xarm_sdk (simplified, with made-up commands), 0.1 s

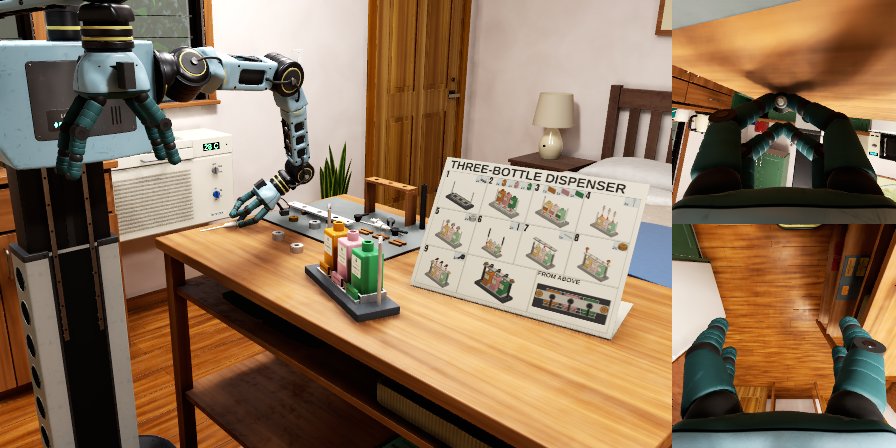R 555 -125 383, 0 0 -100, 0 100 0, 112, tips 19 -66 131, 19 66 131, -19 66 131, -19 -66 131. L -93 467 30, -33 -74 -58, 94 -32 -12, 6, tips 18 8 130, 19 -14 131, -19 -6 130, -19 4 130. Base. Camera 1317 -443 548, -70 64 -31, 67 74 1
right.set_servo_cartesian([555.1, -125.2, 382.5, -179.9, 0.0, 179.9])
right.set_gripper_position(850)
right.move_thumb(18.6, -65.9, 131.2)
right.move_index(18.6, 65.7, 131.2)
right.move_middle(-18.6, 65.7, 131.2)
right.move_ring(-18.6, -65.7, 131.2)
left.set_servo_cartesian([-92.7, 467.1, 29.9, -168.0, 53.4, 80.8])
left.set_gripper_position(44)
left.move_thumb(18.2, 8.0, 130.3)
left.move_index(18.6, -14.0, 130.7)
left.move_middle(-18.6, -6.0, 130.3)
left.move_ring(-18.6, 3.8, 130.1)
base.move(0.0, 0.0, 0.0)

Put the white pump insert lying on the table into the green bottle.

right.set_servo_cartesian([555.1, -125.1, 382.5, -179.9, -0.1, 179.9])
left.set_gripper_position(0)
left.move_thumb(18.2, -12.4, 118.5)
left.move_index(18.6, 18.5, 110.8)
left.move_middle(-18.6, 23.5, 109.1)
left.move_ring(-18.6, -25.2, 109.0)
base.move(0.2, 0.0, 0.0)
